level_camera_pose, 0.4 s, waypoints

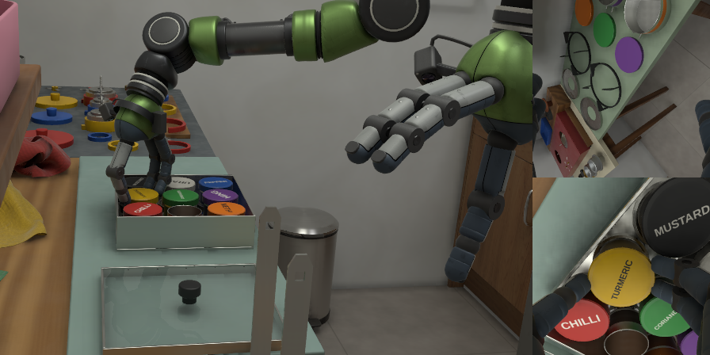R -172 385 1119, 1 100 2, 52 -2 85, 50, tips 0 -34 145, 12 33 146, -12 33 146. L 121 170 492, -54 72 -43, 57 69 44, 126, tips 0 75 145, 12 -74 147, -12 -74 147. Base. Camera 457, 2 30 95, 100 -7 0
R457596530501600502552498585050t500500500i500500500m500500500 L530543373446572457557569544126t500500500i500500500m500500500 B500500500

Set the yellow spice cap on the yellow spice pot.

R457596530501600502552498585054t500498500i500503500m500503500
